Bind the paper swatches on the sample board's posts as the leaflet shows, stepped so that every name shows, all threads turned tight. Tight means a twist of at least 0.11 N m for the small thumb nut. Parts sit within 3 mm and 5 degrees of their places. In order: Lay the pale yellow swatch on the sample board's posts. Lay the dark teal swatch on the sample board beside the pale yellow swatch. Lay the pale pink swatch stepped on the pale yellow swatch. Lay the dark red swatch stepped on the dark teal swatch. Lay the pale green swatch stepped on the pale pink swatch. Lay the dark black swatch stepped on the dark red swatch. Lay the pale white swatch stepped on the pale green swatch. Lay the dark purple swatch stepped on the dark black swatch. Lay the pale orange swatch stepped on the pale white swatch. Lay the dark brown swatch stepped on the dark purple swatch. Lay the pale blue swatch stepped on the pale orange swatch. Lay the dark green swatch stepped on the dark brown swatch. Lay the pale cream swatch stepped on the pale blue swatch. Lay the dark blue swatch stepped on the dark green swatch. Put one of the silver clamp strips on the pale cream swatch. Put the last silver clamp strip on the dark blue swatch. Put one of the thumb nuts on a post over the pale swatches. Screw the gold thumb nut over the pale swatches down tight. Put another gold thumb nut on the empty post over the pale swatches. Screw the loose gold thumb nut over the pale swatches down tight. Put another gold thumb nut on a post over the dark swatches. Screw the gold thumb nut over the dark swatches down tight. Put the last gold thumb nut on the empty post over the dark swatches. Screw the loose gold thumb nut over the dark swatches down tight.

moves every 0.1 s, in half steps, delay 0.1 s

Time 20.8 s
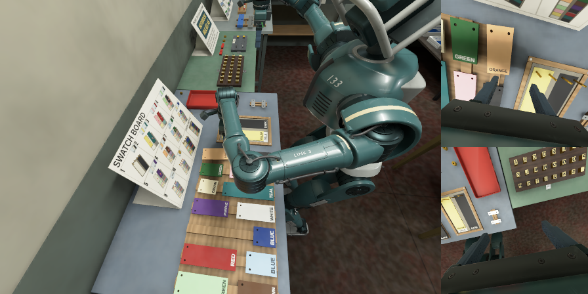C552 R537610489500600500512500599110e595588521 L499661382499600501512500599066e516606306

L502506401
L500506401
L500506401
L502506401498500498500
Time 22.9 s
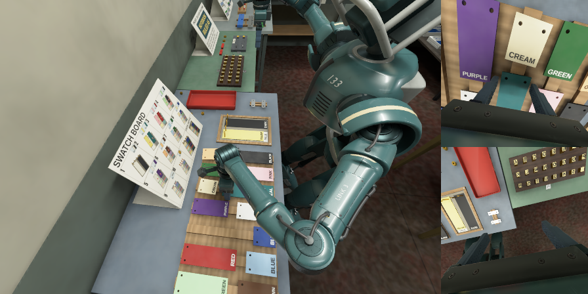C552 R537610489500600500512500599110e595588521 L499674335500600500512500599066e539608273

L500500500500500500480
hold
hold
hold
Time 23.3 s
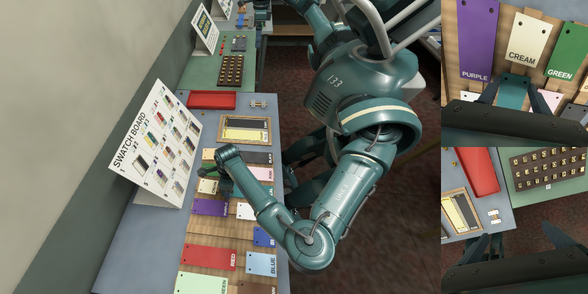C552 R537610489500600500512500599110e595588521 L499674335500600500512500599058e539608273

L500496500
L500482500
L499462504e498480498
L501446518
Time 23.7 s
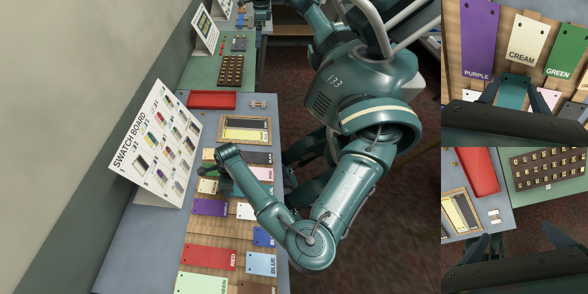C552 R537610489500600500512500599110e595588521 L499669336500600500512500599057e539606272

L502440539
L504460569
L506488596
L506502608
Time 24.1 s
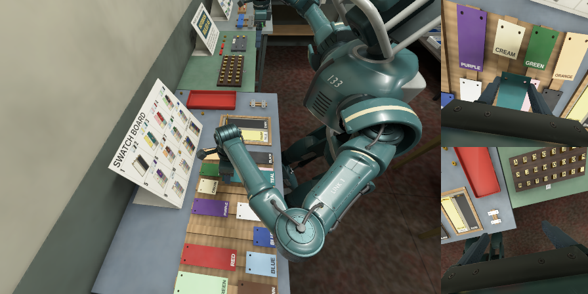C552 R537610489500600500512500599110e595588521 L500662350500600500512500599057e530605281

L506504608e441502586
L507504606
L508504608
L508504608
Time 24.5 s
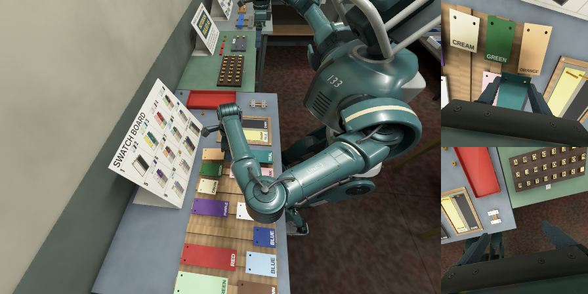C552 R537610489500600500512500599110e595588521 L502663374500600500512500599057e518606301

L506502608
L507502606
L507504606
L507504606
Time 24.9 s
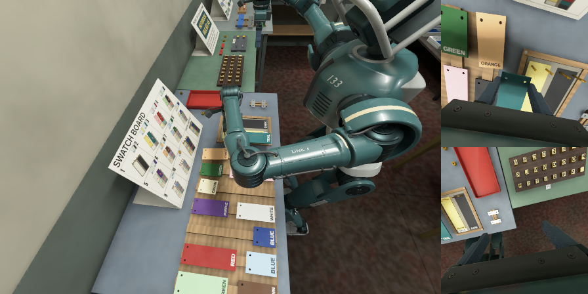C552 R537610489500600500512500599110e595588521 L503664401501600500511500599057e513607324

L507504606
L508504600
L505502588
L503502565
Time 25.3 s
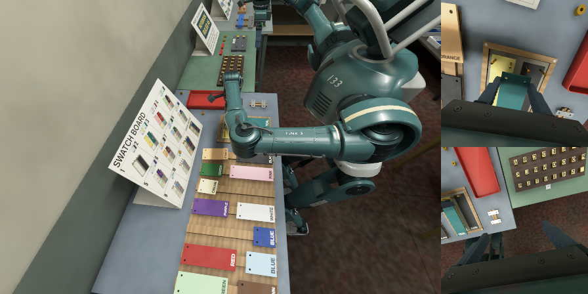C552 R537610489500600500512500599110e595588521 L505664420501600500511500599057e514608346

L502500543
L501500520
L499500506
hold
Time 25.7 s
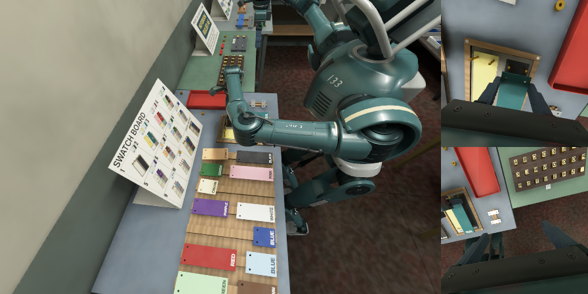C552 R537610489500600500512500599110e595588521 L505664426500600500512500599057e515608351

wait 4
L498500500
L494502501
L490504503
L490504503
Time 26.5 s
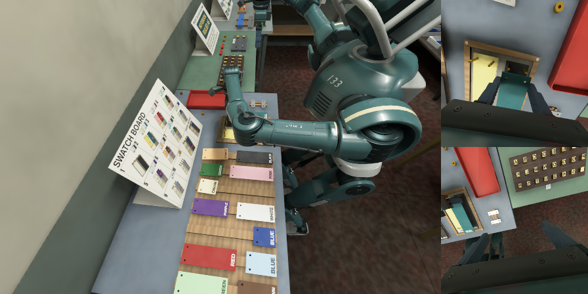C552 R537610489500600500512500599110e595588521 L504665426500600500512500599057e515608352

L490504503
L490504503
L492504501
L494506499
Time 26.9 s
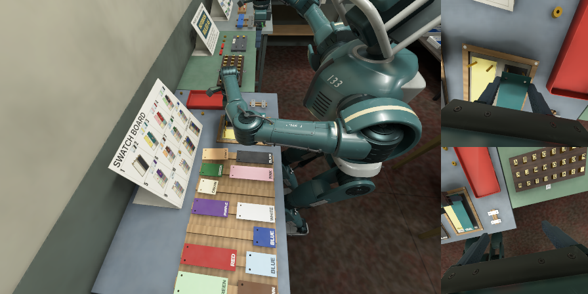C552 R537610489500600500512500599110e595588521 L502666427500600500512500599057e516608353

L496510499
L498510500
L500510500
L500512500
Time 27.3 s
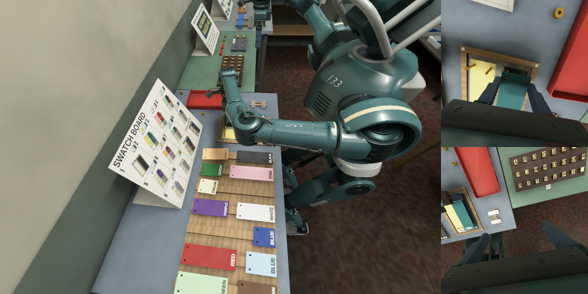C552 R537610489500600500512500599110e595588521 L501668427500600500512500599057e516609353

hold
L498502502
hold
L504500501
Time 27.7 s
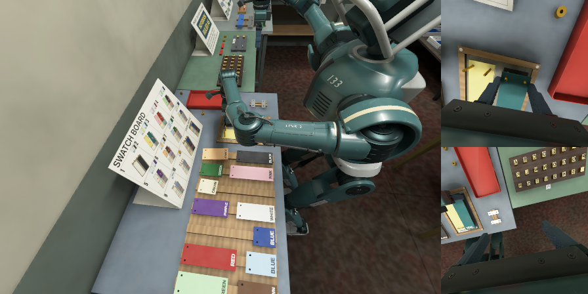C552 R537610489500600500512500599110e595588521 L501669427500600500512500599057e516610353

L506500499
L501500496
L498500498
L499500504
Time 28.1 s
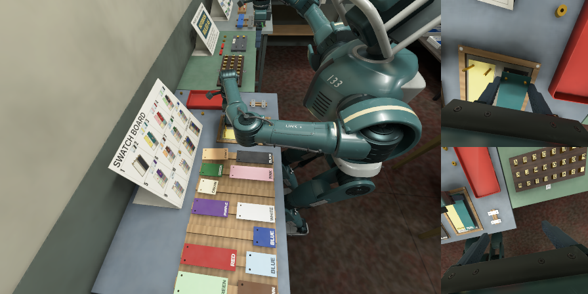C552 R537610489500600500512500599110e595588521 L501669426500600500512500599057e516610353

L499502506
L500504500
L500506498
L500508500
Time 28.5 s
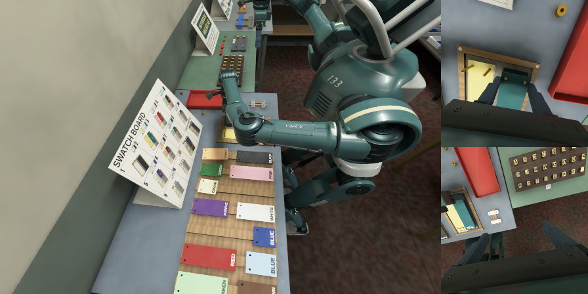C552 R537610489500600500512500599110e595588521 L501670427500600500512500599057e516610353

L500510500
L500510500
L500510500
L500512500
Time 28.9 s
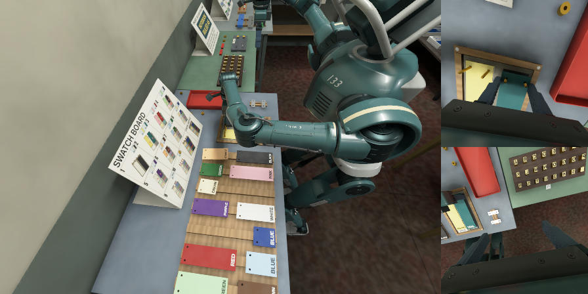C552 R537610489500600500512500599110e595588521 L501672427500600500512500599057e516611353

L500512500
L500510500
L500510500
L500512500
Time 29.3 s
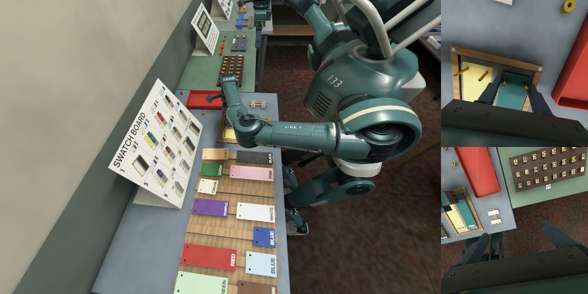C552 R537610489500600500512500599110e595588521 L501675427500600500512500599057e516613353

L500508500
hold
L500500500
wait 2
L500502500500500500510
L500502500500500500509
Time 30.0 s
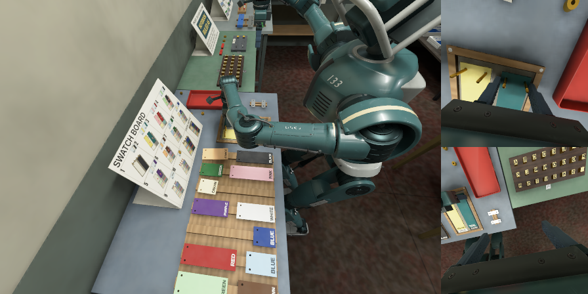C552 R537610489500600500512500599110e595588521 L501676426500600500512500599059e517613353

hold
hold
L500494500
L500482500
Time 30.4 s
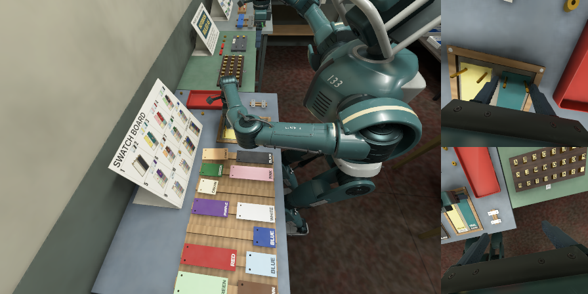C552 R537610489500600500512500599110e595588521 L501676427500600500512500599066e516613353

L500466500
L500454500
L502448484
L502448458
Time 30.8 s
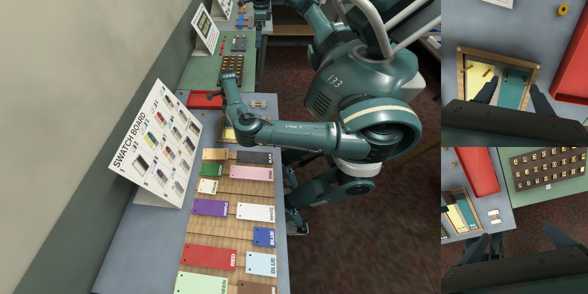C552 R537610489500600500512500599110e595588521 L501666425500600500512500599066e515608351

L504462430
L507486412
L509502400
L509508398
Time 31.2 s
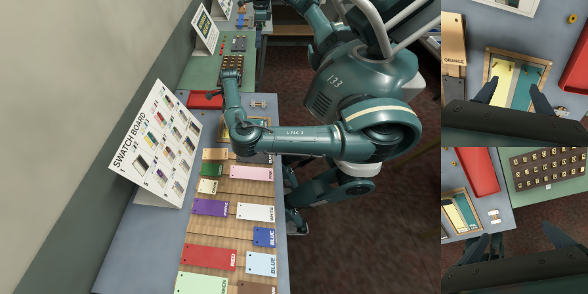C552 R537610489500600500512500599110e595588521 L502661410500600501512499599066e512606332

L509508398
L509508398
L509508398
L509508398
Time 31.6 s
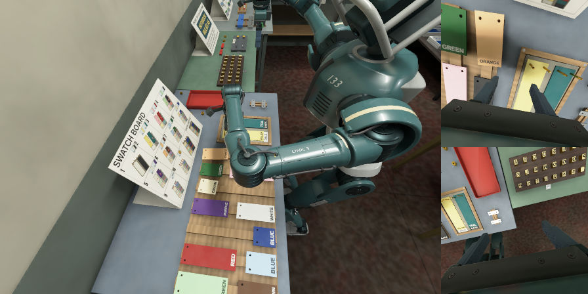C552 R537610489500600500512500599110e595588521 L504662388499600501512499599066e515607310

L509506400
L509506400
L508508406
L506510416
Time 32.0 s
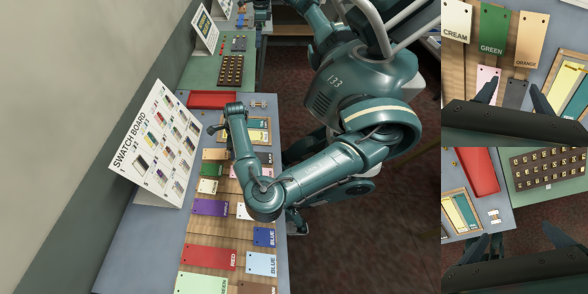C552 R537610489500600500512500599110e595588521 L506664365500600501512499599066e524607290

L505516438
L502526470
L501524492
hold
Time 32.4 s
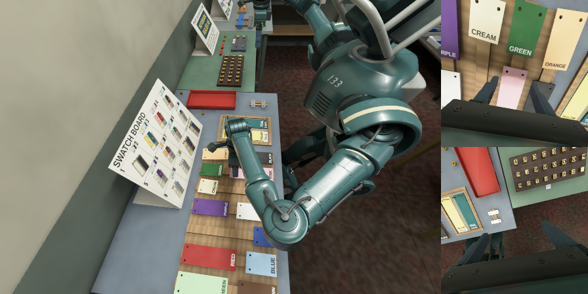C552 R537610489500600500512500599110e595588521 L507668355500600500512500599066e529608283

hold
hold
hold
hold
L498512500
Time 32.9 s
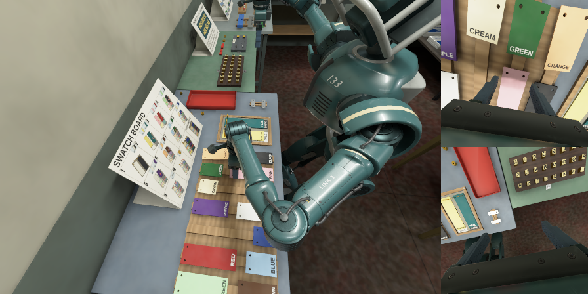C552 R537610489500600500512500599110e595588521 L507669355500600500512500599066e529608283

L496524499
L498526500
L498522500
L498512500
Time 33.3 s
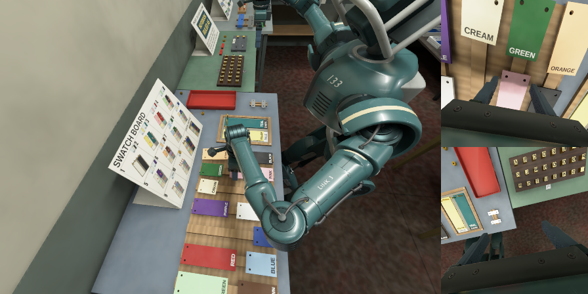C552 R537610489500600500512500599110e595588521 L506674354500600500512500599066e529611283

L500504500
hold
L500500500500500500480
hold
hold
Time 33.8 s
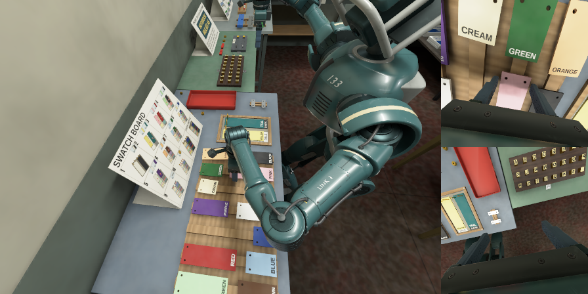C552 R537610489500600500512500599110e595588521 L506674354500600500512500599059e529611283

hold
hold
hold
L500490500e498488500
L500474500
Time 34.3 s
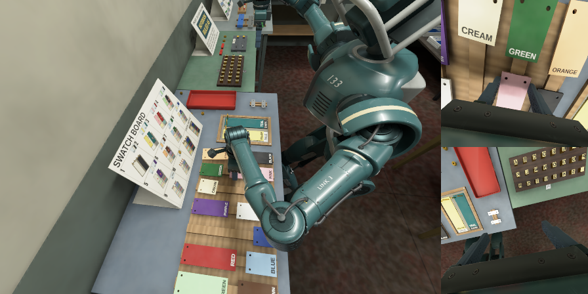C552 R537610489500600500512500599110e595588521 L506673354500600500512500599057e529610283

L499456508
L498440524
L496450552
L494478582
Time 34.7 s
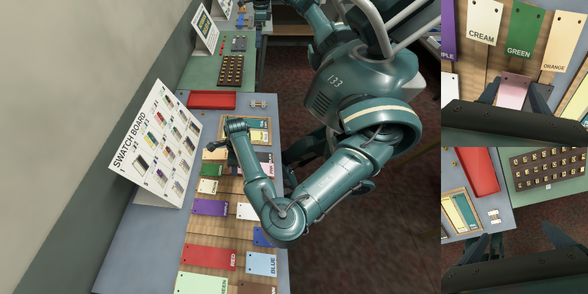C552 R537610489500600500512500599110e595588521 L506664358499600500512500599057e525606287

L493498600
L495504606
L495506604
L493508604
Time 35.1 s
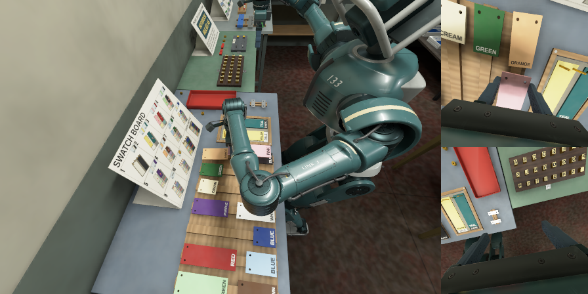C552 R537610489500600500512500599110e595588521 L505663380500600500512500599057e515608309

L494506598e480500596
L495506590e487498589
L495504574
L496502554
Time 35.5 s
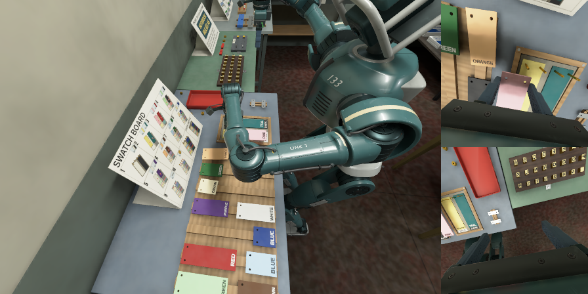C552 R537610489500600500512500599110e595588521 L504664401500600500512500599057e512608328

L498500530
L498500512
hold
hold
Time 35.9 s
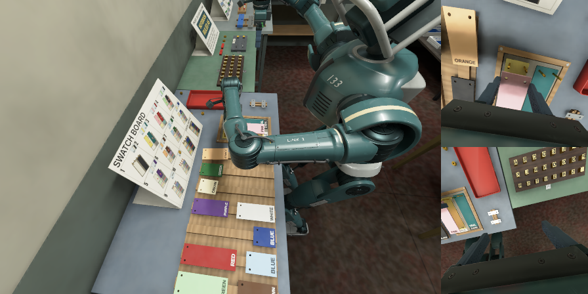C552 R537610489500600500512500599110e595588521 L503664407500600500512500599057e512608332

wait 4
L498502500
L494502501
L490504501
L490504501
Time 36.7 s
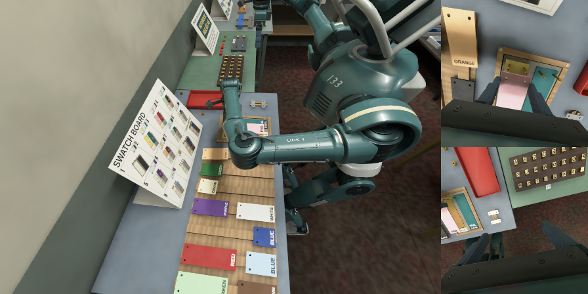C552 R537610489500600500512500599110e595588521 L502665407500600500512500599057e512608332

L490504501
L490502503
L492504503
L494506501
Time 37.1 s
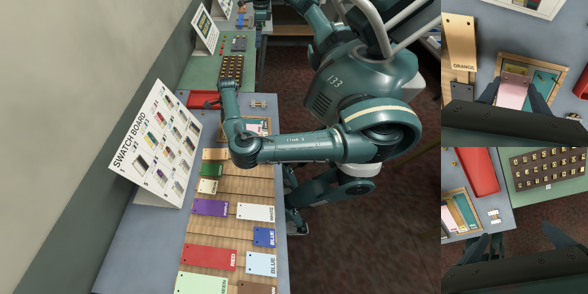C552 R537610489500600500512500599110e595588521 L500666407500600500512500599057e512608333

L494508499
L498510500
L500512500
L500512500
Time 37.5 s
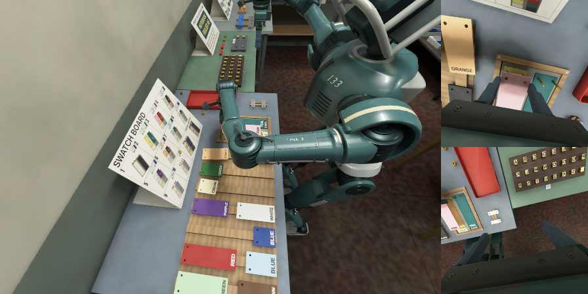C552 R537610489500600500512500599110e595588521 L499668407500600500512500599057e513610333

L498508500
hold
hold
L504500499
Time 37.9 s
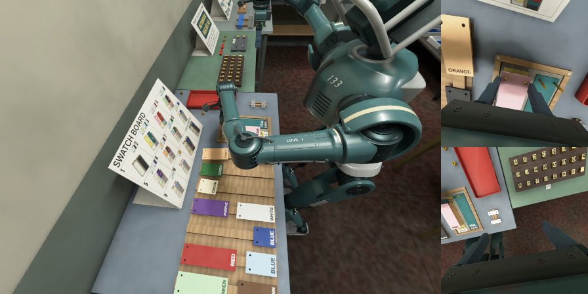C552 R537610489500600500512500599110e595588521 L499669407500600500512500599057e513610333

hold
L501500496
L498500498
L499500504
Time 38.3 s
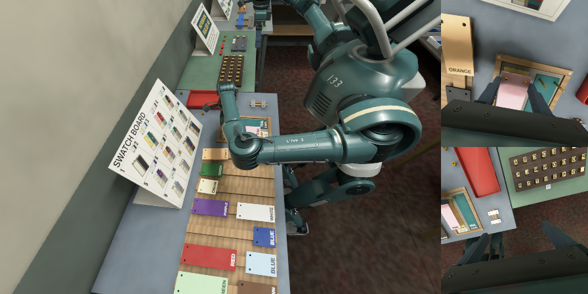C552 R537610489500600500512500599110e595588521 L499669407500600500512500599057e513610333

L501502506
L500502502
L500506498
L500508498
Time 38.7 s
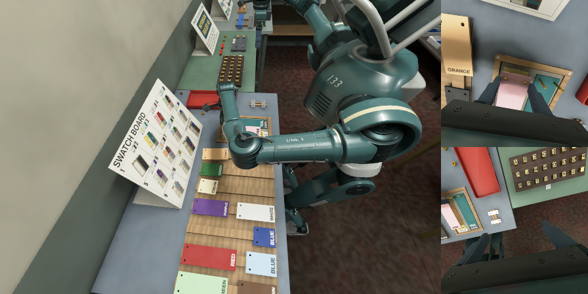C552 R537610489500600500512500599110e595588521 L499670407500600500512500599057e513610333

L500510500
L500510500
L500512500
L498512500
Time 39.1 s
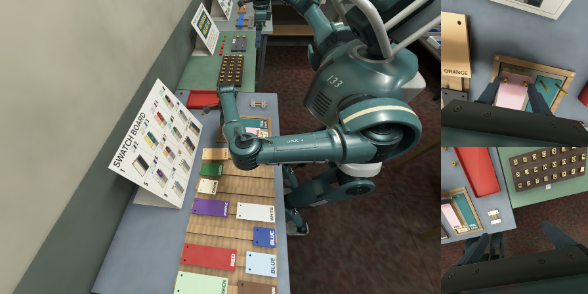C552 R537610489500600500512500599110e595588521 L499672407500600500512500599057e513612333

L500510500
L500510500
L500512500
L500512500
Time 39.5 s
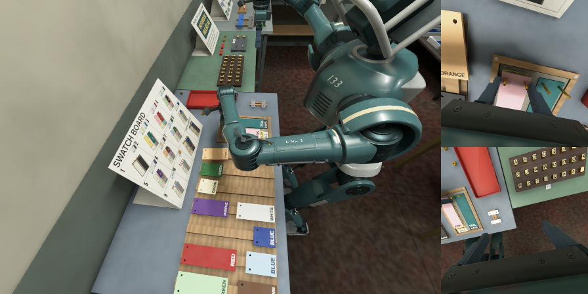C552 R537610489500600500512500599110e595588521 L499675407500600500512500599057e513613334

L500508500
hold
hold
L500502500500500500510
L500502500500500500509
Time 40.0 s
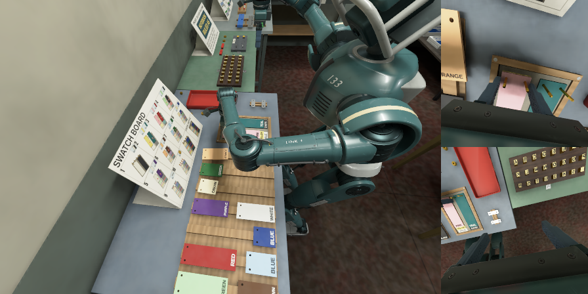C552 R537610489500600500512500599110e595588521 L499676407500600500512500599057e513613334

hold
hold
L500494500
L500482500
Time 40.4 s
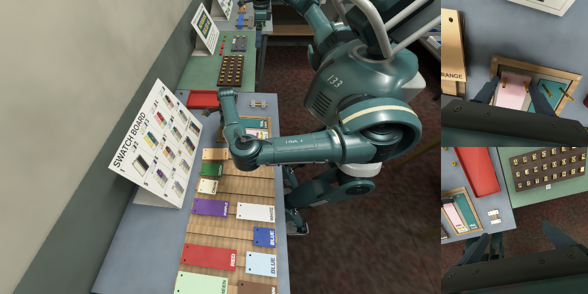C552 R537610489500600500512500599110e595588521 L499676407500600500512500599066e513613334

L500466500
L500454500
L496448485
L490446458
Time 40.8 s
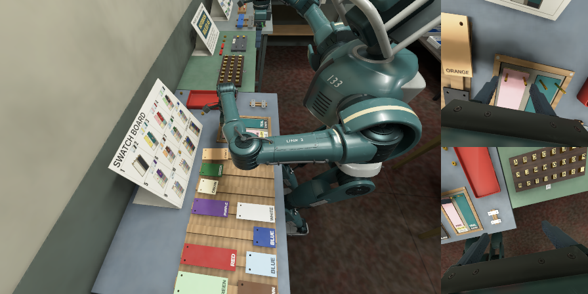C552 R537610489500600500512500599110e595588521 L499667407500600500512500599066e512609332

L482460431
L479484412
L476500401
L476504400
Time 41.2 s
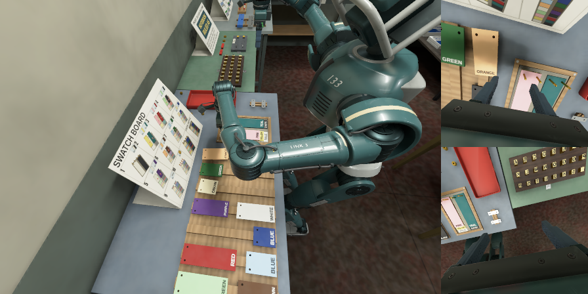C552 R537610489500600500512500599110e595588521 L494661388500600501512499599066e514606315

L476504401
L476504401
L476504400
L476504400
